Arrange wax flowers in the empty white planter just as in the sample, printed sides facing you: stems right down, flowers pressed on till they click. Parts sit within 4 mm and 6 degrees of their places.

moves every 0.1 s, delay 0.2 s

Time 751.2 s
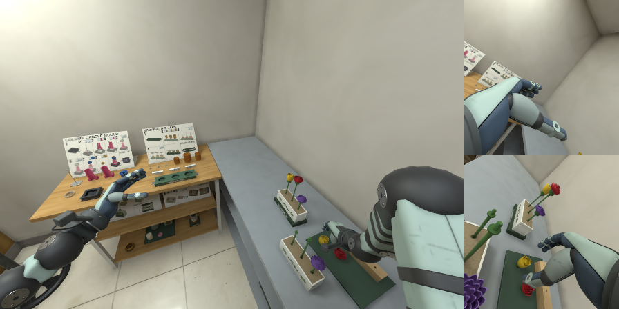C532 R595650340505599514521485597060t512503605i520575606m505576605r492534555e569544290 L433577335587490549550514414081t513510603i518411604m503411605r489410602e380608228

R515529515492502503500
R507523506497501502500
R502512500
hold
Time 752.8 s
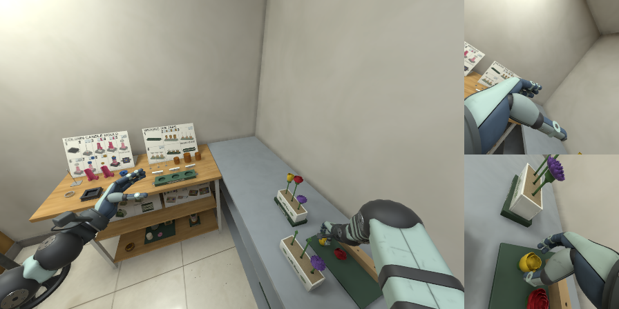C532 R604675353500600500527500596051t513508605i520572606m505570605r492534555e577570297 L433577335587490549550514414081t513510603i518411604m503411605r489410602e380608227

Rt500504500i500499500m500497500
R500500498t500501500m500499500
Rt500502500i500498500m500499500
Ri500499500m500499500
Rt500504500i500496500m500495500
Rt500507500i500493500
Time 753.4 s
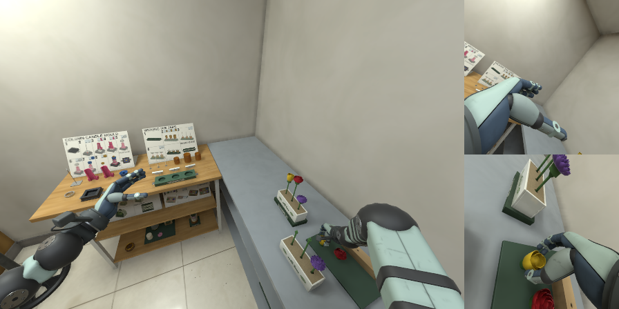C532 R604678353500600500527500596044t513512605i520569605m505566605r492534555e577572297 L433577335587490549550514414081t513510603i518411604m503411605r489410602e380608228

Rt500505500i500490500m500495500
Rt500504500i500494500m500495500
Rt500500499i500499500m500499500
Rt500505499i499499499m500498499
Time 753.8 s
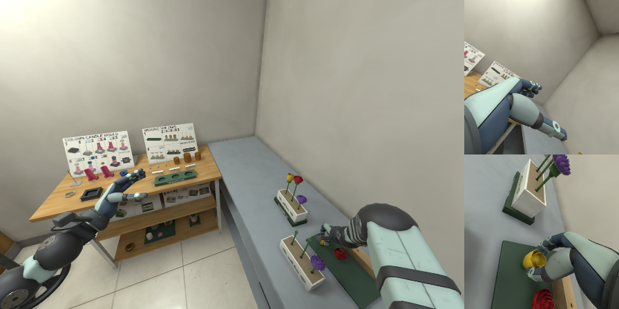C532 R604678353500600500527500596033t513516605i520561606m505562605r492534555e577572297 L433577335587490549550514414081t513510603i518411604m503411605r489410602e380608228

R500497499t500508499i499498499m500498499r500500498
R500489499
R499479499501500500500i500497500m500496499r500500497
R497466498504499499500i500496500
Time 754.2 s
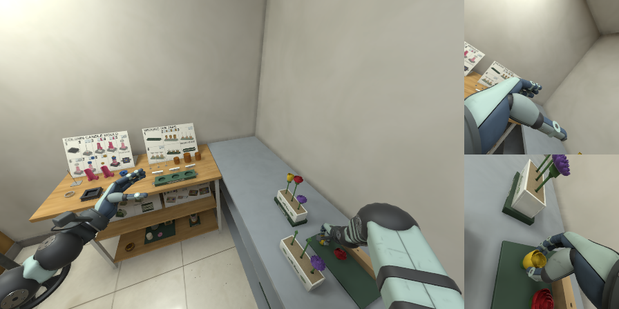C532 R604677353500600500527500596031t513517604i520561605m505561605r492534554e577572297 L433577335587490549550514414081t513510603i518411604m503411605r489410602e380608227

R493457497508498497500r500500498
R485450495513497495500r500500498
R478448494515496494500e478459490
R470450493512496496500t501507499r500501498e473460488
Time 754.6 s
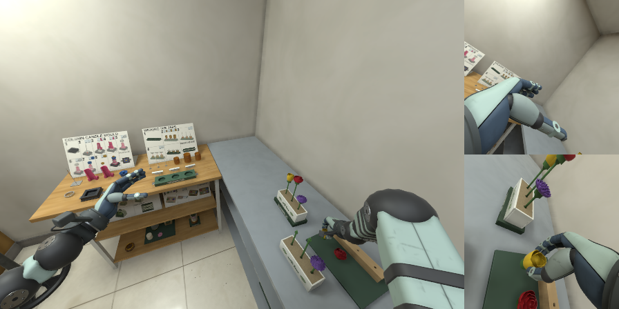C532 R602662353503600509525491596031t513517605i520560606m505561605r492534551e575560295 L433577335587490549550514414081t513510603i518411604m503411605r489410602e380608227

R463455492507495499500
R457461492496495502500
R454467493487496505500
R453473493484496505500r500501499
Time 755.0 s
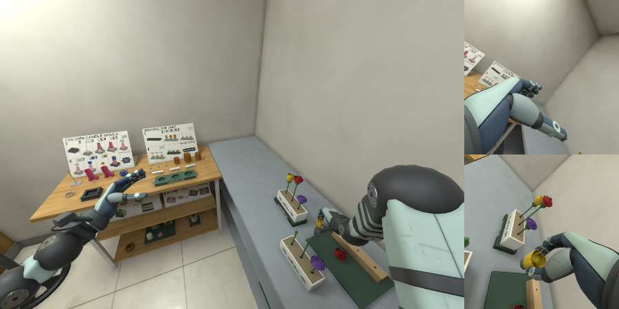C532 R589642350507597523518476595031t513517605i520560606m505561605r492535549e565542290 L433577335587490549550514414081t513510603i518411604m503411605r489410602e380608228

R457480493486497504500
R468492494491498502500
R480503496495499501500
R491506497
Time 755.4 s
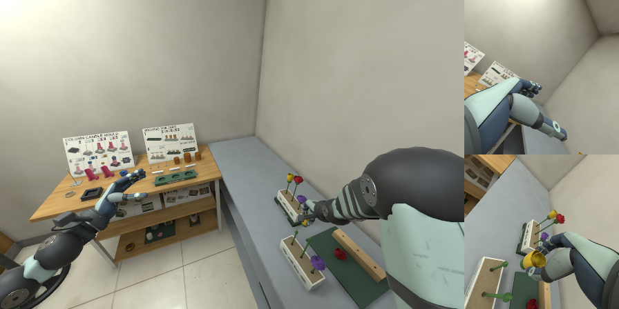C532 R570632347501600503514497599031t513517605i520560606m505561605r492536548e551530282 L434577335587490549550514414081t513510603i518411604m503411605r489410602e380608228

hold
hold
hold
R500504499
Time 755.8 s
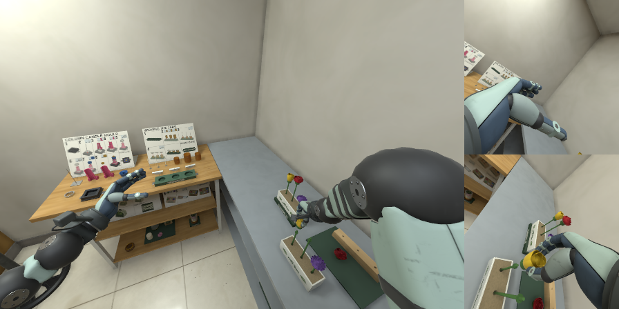C532 R566633346500600500514500599031t513517605i520560606m505561605r492536548e548530281 L434577335587490549550514414081t513510603i518411604m503411605r489410602e380608228

R499510499
R500513499
R500513499
R501513499
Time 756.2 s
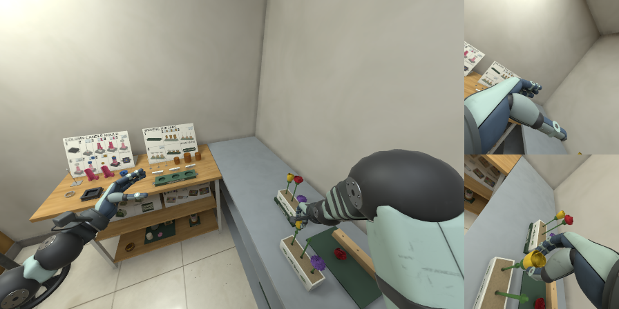C532 R566636346500600500514500599031t513517605i520560606m505561605r492536548e548532283 L434577335587490549550514414081t513510603i518411604m503411605r489410602e380608228

R501511500
R501506499
R501501499
hold
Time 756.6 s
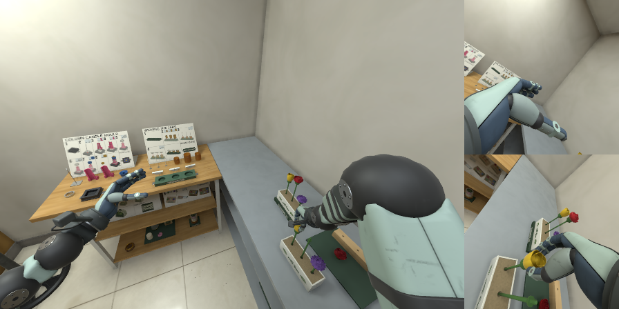C532 R566641346500600500513500599031t513517605i520560606m505561605r492536548e548535285 L434577335587490549550514414081t513510603i518411604m503411605r489410602e380608228

hold
R502501499t501517496i499493498m500492498r500500501
R502503499t502529490i498486496m499486495
R502505499t504538483i498481493m499482492r499500500
R501505498i498482494m499482492r500500499
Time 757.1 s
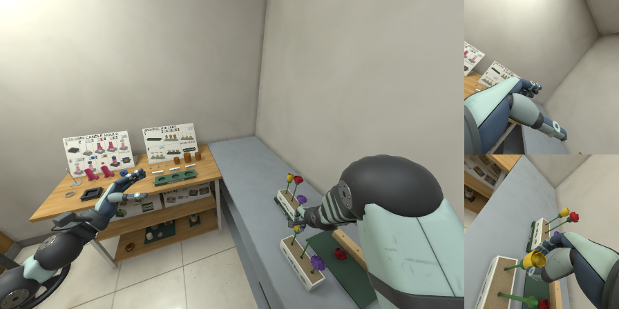C532 R566642346500600500514500599030t513518605i520560605m505560605r492536548e548536286 L434577335587490549550514414081t513510603i518411604m503411605r489410602e380608228

R501506497t503532488i498483495m500483494r500501498
R501507496t503532487
R501509496t504536484i498481494m501481492
R501512496t504537483m500480492
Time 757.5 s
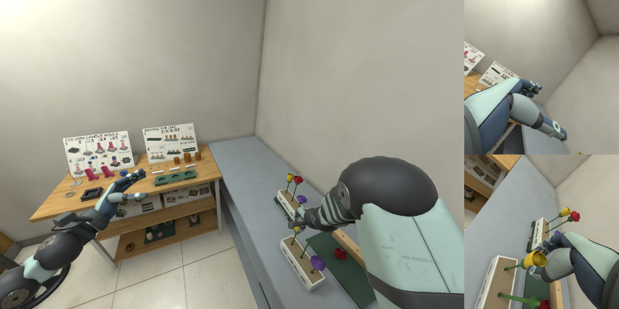C532 R566643347500600501513499599027t513520604i520559605m504560605r492536548e549537287 L434577335587490549550514414081t513510603i518411604m503411605r489410602e380608228

R501513496
R501515496t504537483
R501500500499500500500
hold
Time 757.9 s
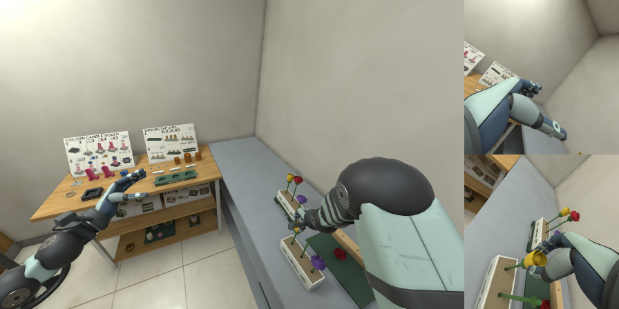C532 R566644347500600502514498599027t513520604i521559605m504560605r492537547e549538288 L434577335587490549550514414081t513510603i518411604m503411605r489410602e381608229

hold
hold
hold
hold
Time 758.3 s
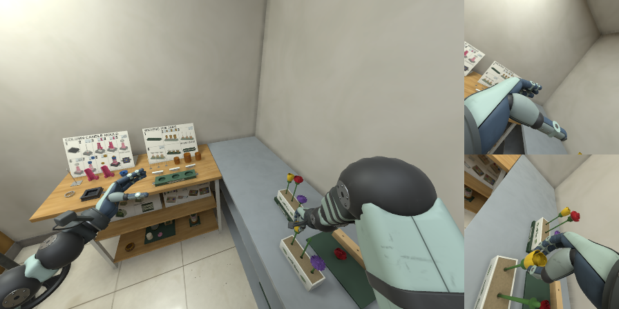C532 R566643347500600501514499599027t512520604i521558605m504560605r492537547e549537287 L434577335587490549550514414081t513510603i518411604m503411605r489410602e380608228

hold
R501501498t502520494i498491498m500490497
R501500498499500500500t500501500i500499500m500499500
Rt500499500i500501500m500501500
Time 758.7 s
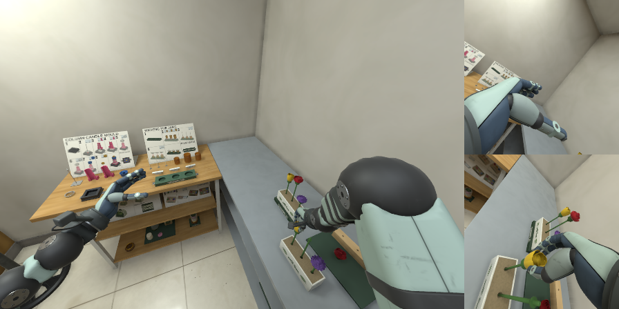C532 R566643347501600501514499599027t512520604i521558605m504560605r492537547e549537287 L434577335587490549550514414081t513510603i518411604m503411605r489410602e380608228

R501500499
Rt500501500i500501500m500501500
R501499498t500500499i500501500m500501500
Rt500496500i500505500m500505500
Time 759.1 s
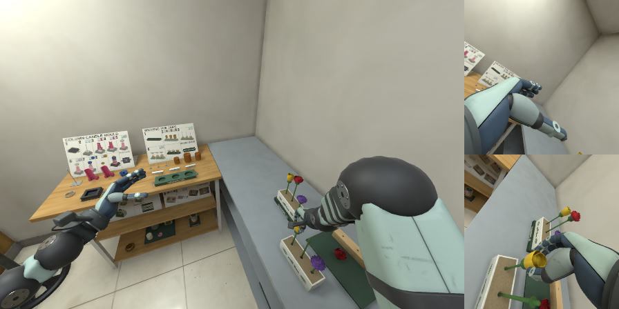C532 R566643346501600500514500599031t512517604i522560605m504562605r492537547e549537287 L434577335587490549550514414081t513510603i518411604m503411605r489410602e380608228

R501497499t500491500i499509500m501509500r500499504
R501488499t500489500i499511500m501511500
R503478498501500501500t500490500i499511500m501511500r500499504
R518476495503501500500t500491500i499511500m501510500r500499504
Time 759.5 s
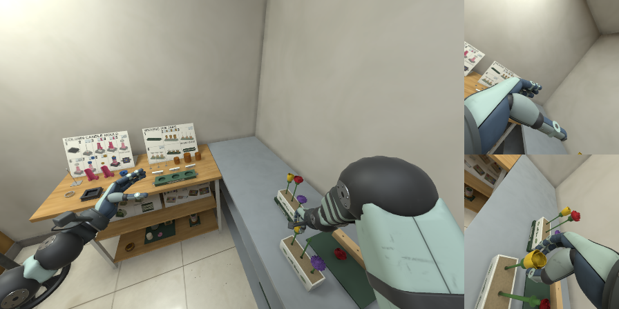C532 R566643346501600500514500599040t512514604i521565605m504566605r492536548e548536286 L434577335587490549550514414081t513510603i518411604m503411605r489410602e380608228

R535481492507503499500t501492500i499509500m500509500r500499504
R550496490512505497500i499505500m500505500r500499503
R559510489516507496500m500501500r500499502
R562521488515508495500
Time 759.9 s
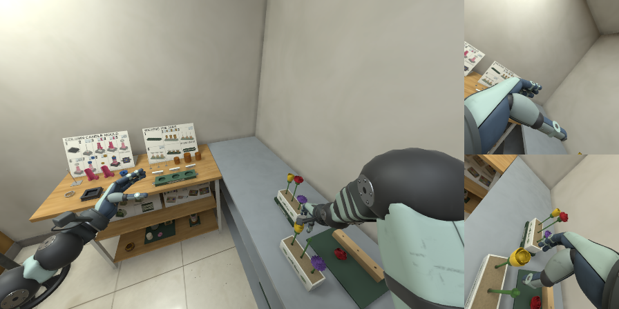C532 R573634345501600505516495599065t512502604i520579605m505579605r492535553e553531282 L434577335587490549550514414081t513510603i518411604m503411605r489410602e381608228

R561526488511509495500t500499500
R556533490500510499500
R549540492489509504500
R539546494484508507500
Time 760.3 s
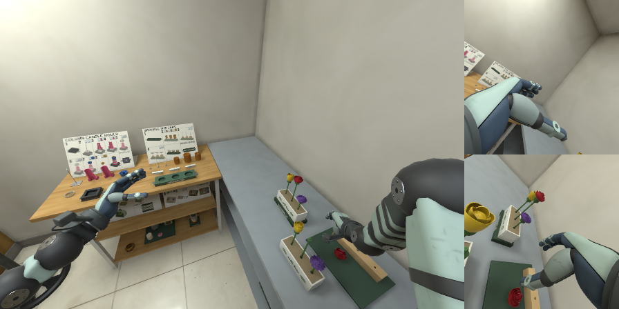C532 R598641342509597524525474593069t513499604i520580605m505581605r492534555e569538286 L433577335587490549550514414081t513510603i518411604m503411605r489410602e380608228

R527548496485507508500
R515541498490504505500
R507530498495502503500
R502514499
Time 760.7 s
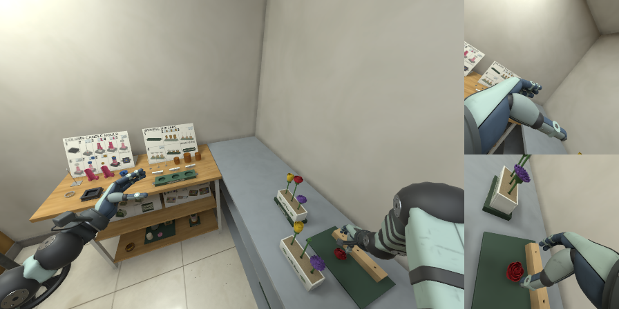C532 R614660340503600505537495593070t513498604i520580605m505581605r492534555e581553291 L433577335587490549550514414081t513510603i518411604m503411605r489410602e380608228

R500504499500500500500
R499499499
hold
hold
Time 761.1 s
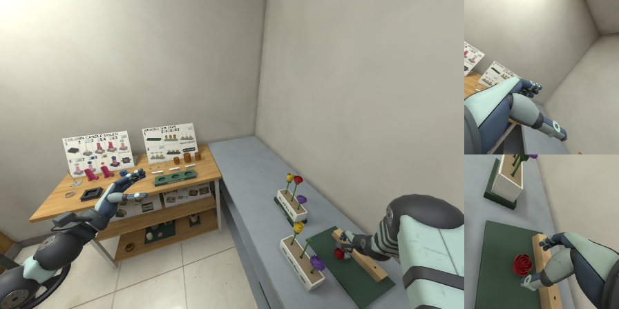C532 R616668339500600500539500592070t513498604i520580605m505581605r492534555e583560292 L433577335587490549550514414081t513510603i518411604m503411605r489410602e380608227

hold
hold
R499499500
hold
hold
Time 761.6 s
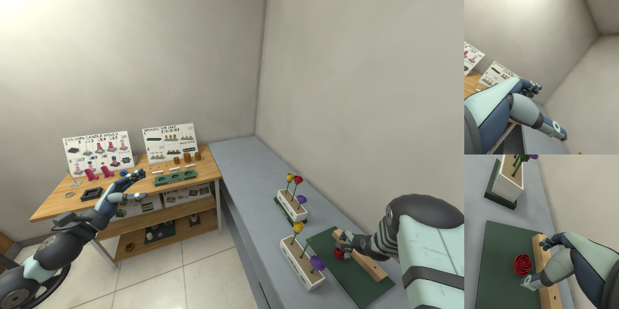C532 R616668339500600500539500592070t513498604i520580605m505581605r492534555e583560292 L433577335587490549550514414081t513510603i518411604m503411605r489410602e380608228

hold
R502508499t500505500i500497500m500497500
R504516499t500506500i500495500m500495500
R504520499t500506500
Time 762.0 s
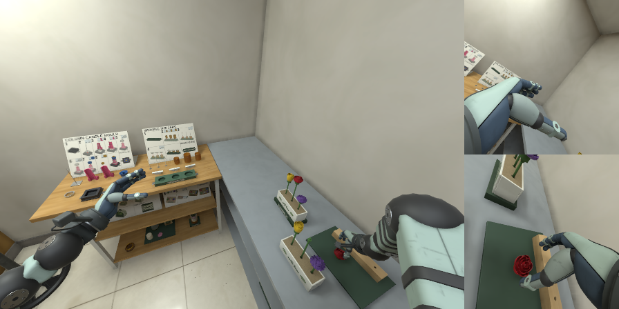C532 R616668340500600500539500592070t513498604i520580605m505580605r492534555e583560292 L433577335587490549550514414081t513510603i518411604m503411605r489410602e380608228

R503520499t500505500i500495500m500495500
R502519499i500499500m500499500
R501517499t500507500i500497500m500497499r500500499
R500510499t500501500m500498500r500500501
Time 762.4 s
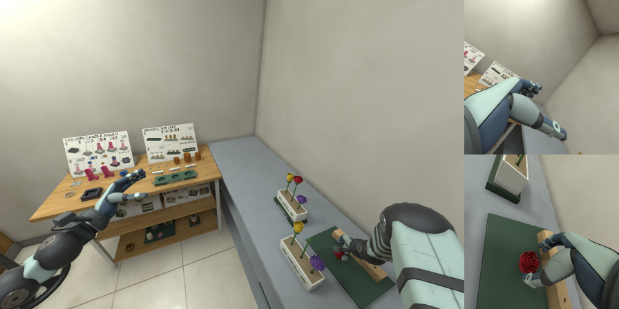C532 R617677340500600500539500592057t513505604i519574605m505575605r492534555e584567293 L433577335587490549550514414081t513510603i518411604m503411605r489410602e380608228

R500503499t500504500m500498500r500500499
Rt500498500r500500501
hold
hold
Rt500502500i500499500m500498500
